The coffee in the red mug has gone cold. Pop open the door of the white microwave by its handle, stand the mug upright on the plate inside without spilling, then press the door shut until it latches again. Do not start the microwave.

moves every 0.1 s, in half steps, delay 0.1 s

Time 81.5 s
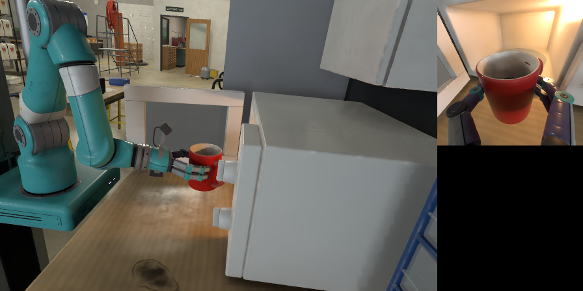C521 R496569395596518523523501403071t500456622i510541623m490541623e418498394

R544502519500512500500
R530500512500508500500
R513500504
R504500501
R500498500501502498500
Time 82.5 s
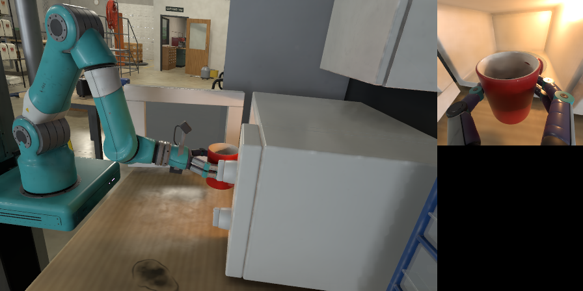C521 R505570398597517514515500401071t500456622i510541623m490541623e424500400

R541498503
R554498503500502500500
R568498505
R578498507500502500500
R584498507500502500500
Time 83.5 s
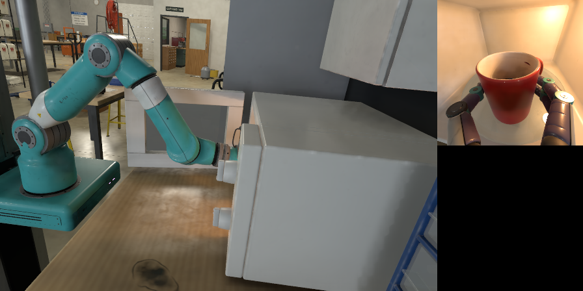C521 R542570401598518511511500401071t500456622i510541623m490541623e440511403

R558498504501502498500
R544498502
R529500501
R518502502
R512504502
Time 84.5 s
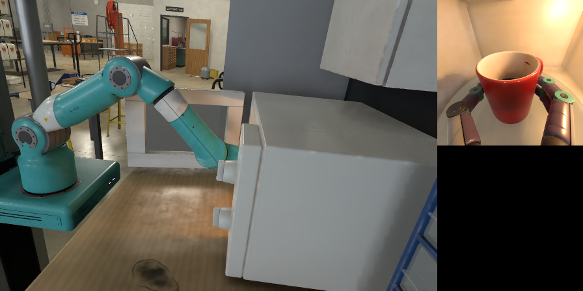C521 R556572402598517509509500400071t500456622i510541623m490541623e449522405

Rt500510500i500492500m500492500
Rt500499500i500501500m500501500
R500500500t500498500i500502500m500502500
Rt500497500i500503500m500503500
Rt500497500i500504500m500504500
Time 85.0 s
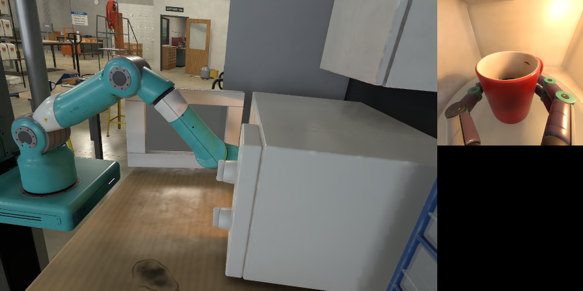C521 R556572402598517509509500400076t500453622i510544623m490543623e449522405

Rt500493500i500508500m500508500
Rt500495500i500506500m500506500
Rt500497500
Ri500501500
R498500499t500501500m500501500
R488500498
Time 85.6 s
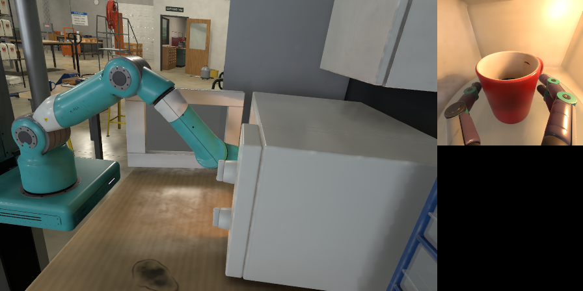C521 R556573402598517509509500400088t500448622i510550623m490550623e449522405

R473498498
R455496496
R441496495t500501500
R430496494499498502500i500499500m500499500
R425496492499498504500t500503500i500497500m500497500
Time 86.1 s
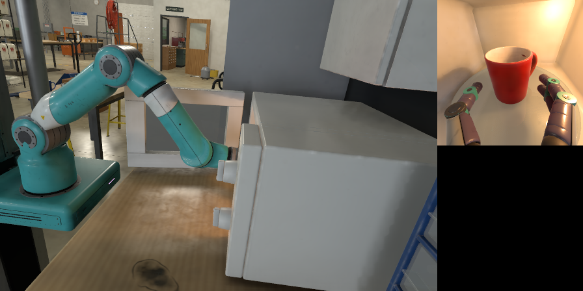C521 R546572401598517509509500400087t500449622i510551623m490550623e445517404

R413494490497498508500t500506501i500495501m500496501
R400494490499498510500t500503500i500497500m500497500
R392492490499500510500t500505501i500496501m500496501
R391490492499500510500t500514500i500489500m500489500
R392482496498502512500t500502500i500497500m500497500
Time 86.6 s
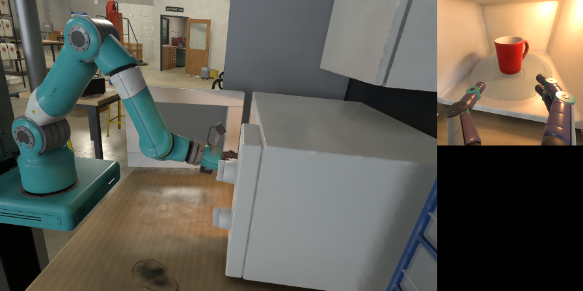C521 R521570399597524510510500400077t500454623i510546624m490546624e431504403

R396472502496504513500t500500499i500497499m500497499
R414460512492506516500t500497499i500500499m500500499
R433454518491506516500t500499500i500498500m500498500
R451452522491506516500t500513500i500488500m500488500
R462452521491506514500t500503500i500499500m500499500
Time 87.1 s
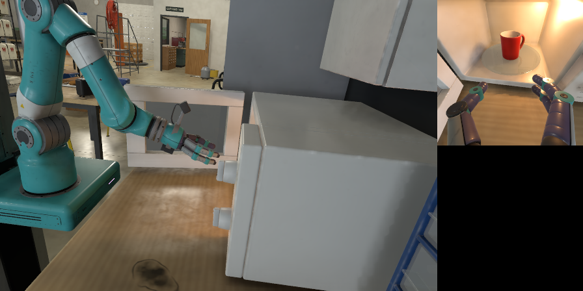C521 R498562401593536504506495400068t500458622i510540623m490540623e407492409

R467452523491504514500t500509500i500493500m500493500
R469452524493504515500t500498500i500501500m500501500
R469452524494504513500t500499500i500496500m500496500
R467452523496504511500t500505499i500493499m500493499
R467454523498504512500t500503500i500498500m500498500
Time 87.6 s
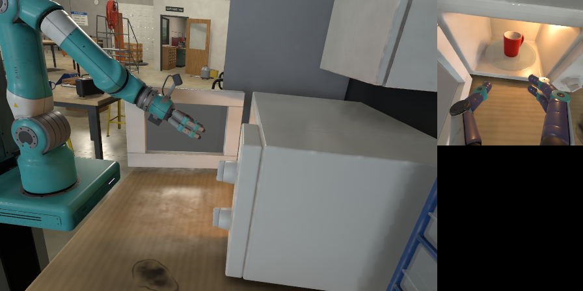C521 R489549406589546497502489401056t500463622i510534623m490534623e385489414

R468454521498504514500t500508499i500495499m500495499
R467454523499502515500t500501500i500501500m500501500
R465454524502502513500i500499500m500499500
R463454524504502514500t500499500
R463454524504502514500
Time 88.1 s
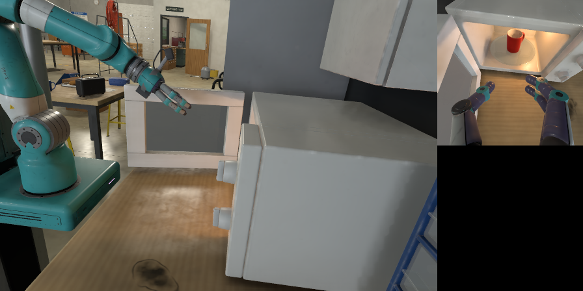C521 R480537412583556494501489401047t500469622i510530623m490530623e370491414

R463456524505502516500t500506500i500496500m500496500
R465456524507502517500t500503500i500497500m500497500
R466458527508502520500t500506499i500495499m500495499
R465460529510502520500t500515497i500488498m500488498
R467466536510502520500t500503500i500498500m500498500
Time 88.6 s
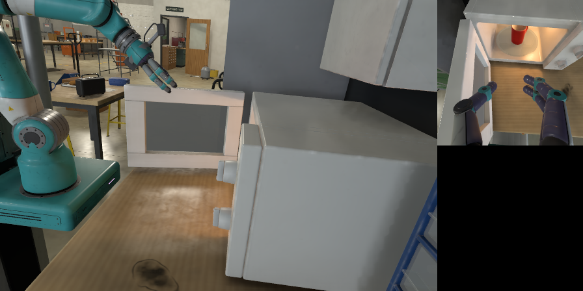C521 R470526419573568496500494400038t500473622i510526623m490526623e364493410

R469470542511504523500t500510498i500492499m500492499
R471476549511508525500t500497502i500500501m500500501
R473482556509512524500t500505500i500496500m500496500
R474488567505518523500t500499502i500499501m500499501
R475494576503524522500t500505499i500497500m500497500
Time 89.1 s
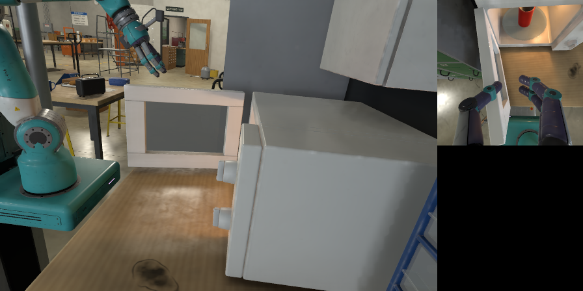C521 R461519431559581498493502400024t500481621i510519622m490519622e369492406

R478498579501530517500t500514495i500489497m500489497
R479502577498534512500t500503500i500496500m500496500
R481510572497536508500t500504499i500497499m500497499
R484522562499536504500t500496503i500501502m500501502
R487538553499536502500t500501500i500499500m500499500
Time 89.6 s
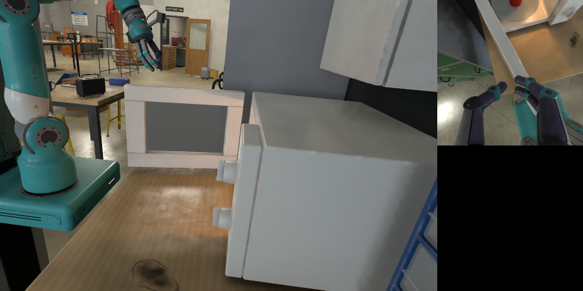C521 R455520450546587483465500406011t500488620i510513622m490513622e386489411

R490552543500536500500t500506498i500495499m500495499
R494560532500532500500t500500501i500499500m500499500
R497562522500526500500t500505499i500496499m500496499
R499550515501518498500t500495502i500502501m500502501
R499534508501510498500
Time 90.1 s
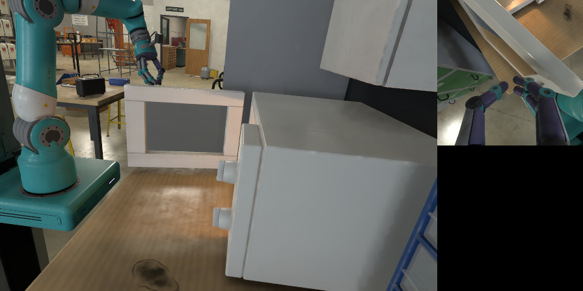C521 R453533458540587470440499420006t500491621i510511622m490511622e393490421

R499516504502504501500
Ri500501501m500501501
hold
R500500500500500500500
R501500496
R501500484
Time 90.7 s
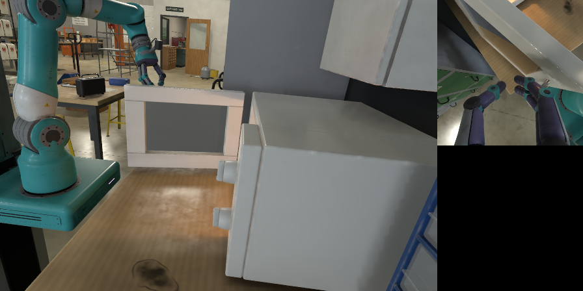C521 R453537459539587469438500422012t500486622i510513623m490513623e394490422

R502500469500498500500
R504498451500496500500
R507498435500496500500
R508500425500492500500
R510500417500488500500
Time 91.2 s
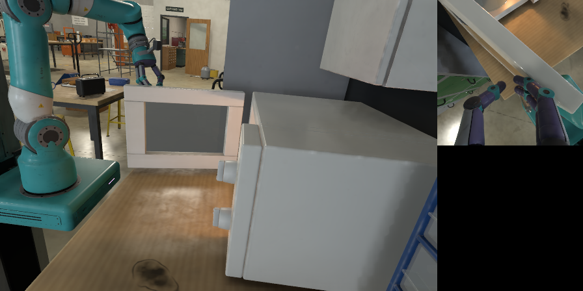C521 R454537448540587470440500420012t500486622i510512623m490513623e390489416

R515498410498486499500
R522498406498484499500
R531500407498482499500
R538500409498482499500
R546498412498482499500
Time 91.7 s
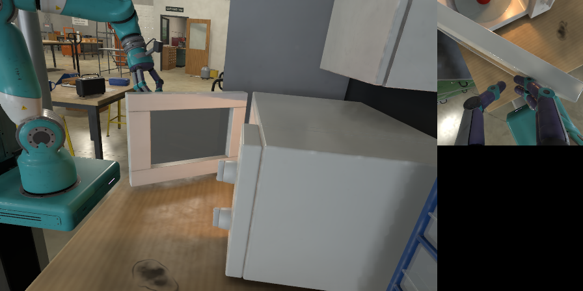C521 R460537424544587477452500412012t500486622i510512623m490513623e377490408

R553498414498482499500
R559500418498482499500
R563500424499484497500
R566500433499484497500
R566498442498486499500
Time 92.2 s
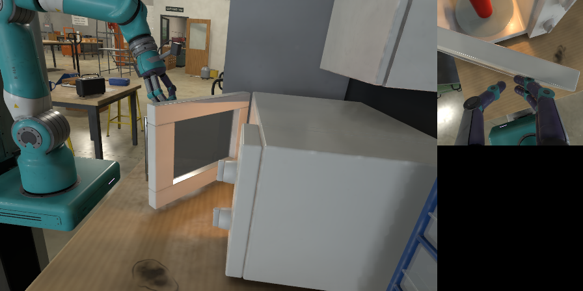C521 R474537404547587484466500406012t500486622i510512623m490513623e380490414

R562500451498486499500
R559500461501488498500
R555500468501488498500
R551500473498490499500
R545500477498492499500
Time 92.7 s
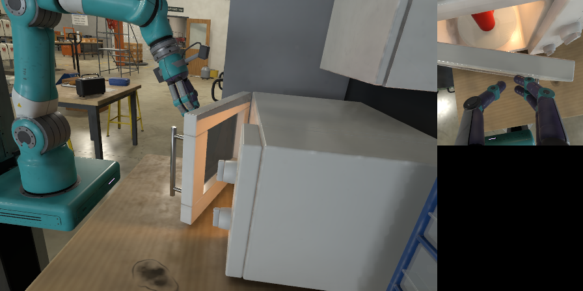C521 R489536393548587489478501403012t500486622i510512623m490513623e396490412

R542500480501492498500
R539500483501492498500
R536500487498494499500
R533500490498494499500
R530500491501494498500
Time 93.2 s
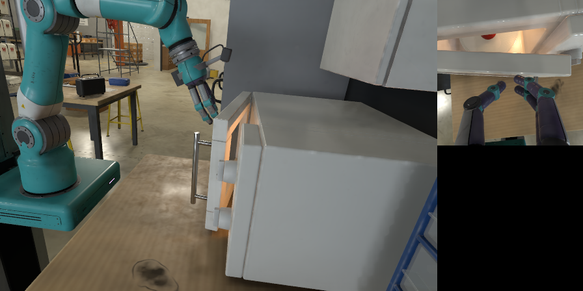C521 R500537388549587492484500401012t500486622i510512623m490513623e408492409

R526500492501494498500
R523500493
R523500495500496500500
R521500494500496500500
R518500496
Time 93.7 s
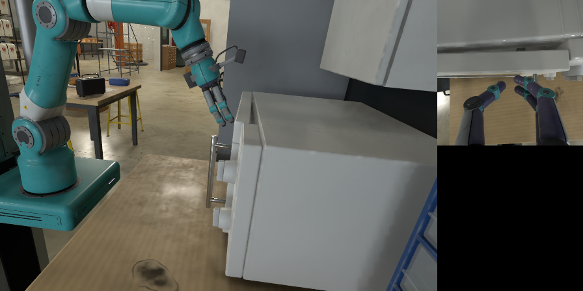C521 R506536387549587495489500401012t500486622i510512623m490513623e415494407

R516500497501498498500
R515500499
R513500498500498500500
hold
hold
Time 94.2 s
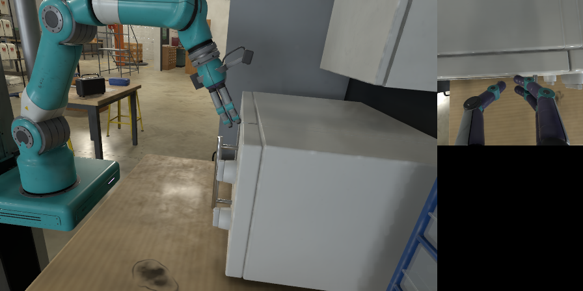C521 R509537386549587496490501400012t500486622i510512623m490513623e419496406

R491496501t500499500i500502500m500501500
R474492502t500496500i500506500m500504500
R450486505
R435480506t500496500m500504500
R424472509t500493500i500506500m500507500
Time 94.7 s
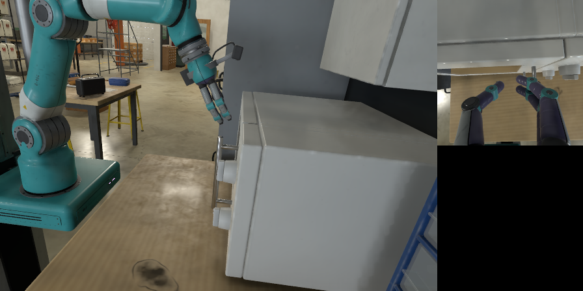C521 R502534387550587496490500400019t500483622i510517623m490516623e413494407

R417466509t500496500i500504500m500505500
R415462508t500491500i500509500m500510500
R420464507t500496500i500504500m500504500
R439472507t500492500i500508500m500508500
R459480503m500505500
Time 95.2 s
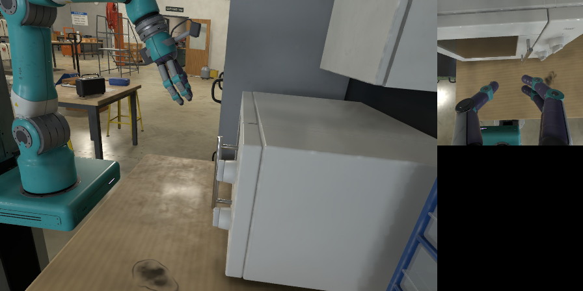C521 R482526389550586496491500400036t500475622i510524623m490525623e394489412

R479490501
hold
R500500500
hold
hold
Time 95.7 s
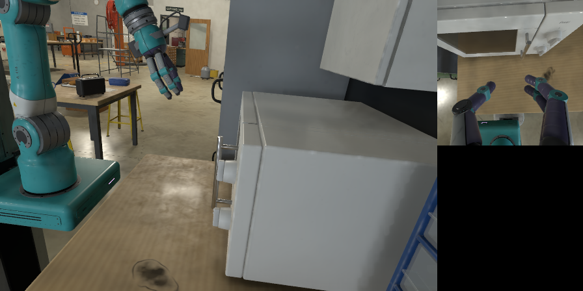C521 R478524389550587496491500400045t500470622i510529623m490529623e389489414

hold
hold
hold
hold
hold
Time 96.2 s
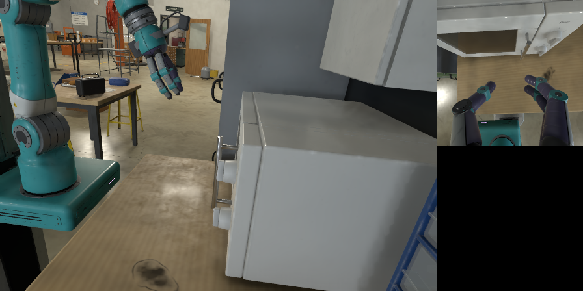C521 R478524389550587496491500400045t500470622i510529623m490529623e389489413

hold
hold
hold
hold
hold
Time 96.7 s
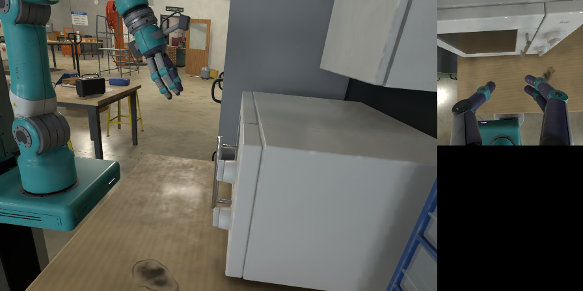C521 R478524389550587496491500400045t500470622i510529623m490529623e389489413

done
